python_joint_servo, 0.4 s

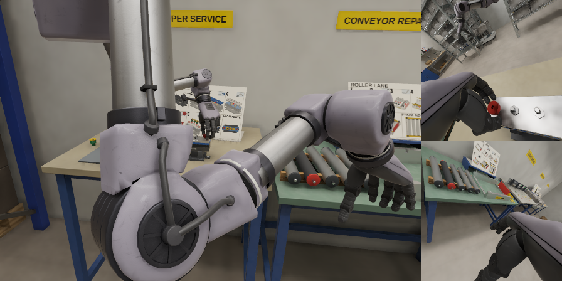R joints -15 22 125 14 -71 13, 401 -340 167, 0 0 -100, 100 0 0, 96, tips 15 -12 123, 26 105 124, 5 106 125, -16 106 122, -40 102 103. L joints 13 27 86 63 -101 -88, 435 349 106, 0 1 -100, 5 100 1, 35, tips 14 -22 124, 23 -72 126, 5 -72 125, -12 -41 62, -27 -38 56. Torso joints 632. Base. Camera -67 -555 444, 47 82 -33, 87 -49 2
right.servo_j([-0.264, 0.384, 2.177, 0.252, -1.237, 0.224])
right.gripper.move(0.096)
right.move_thumb(0.015, -0.012, 0.123)
right.move_index(0.026, 0.105, 0.124)
right.move_middle(0.005, 0.106, 0.125)
right.move_ring(-0.016, 0.106, 0.122)
right.move_little(-0.040, 0.102, 0.103)
left.servo_j([0.235, 0.465, 1.500, 1.106, -1.759, -1.534])
left.gripper.move(0.035)
left.move_thumb(0.014, -0.022, 0.124)
left.move_index(0.023, -0.072, 0.126)
left.move_middle(0.005, -0.072, 0.125)
left.move_ring(-0.012, -0.041, 0.062)
left.move_little(-0.027, -0.038, 0.056)
torso.move(0.632)
base.move(0.000, 0.000, 0.000)

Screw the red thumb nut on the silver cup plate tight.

right.servo_j([-0.264, 0.385, 2.176, 0.251, -1.236, 0.224])
left.servo_j([-0.083, 0.523, 1.832, 0.897, -1.181, -0.640])
left.gripper.move(0.034)
left.move_thumb(0.014, -0.023, 0.124)
left.move_index(0.023, -0.071, 0.126)
left.move_ring(-0.012, -0.041, 0.065)
left.move_little(-0.027, -0.038, 0.059)
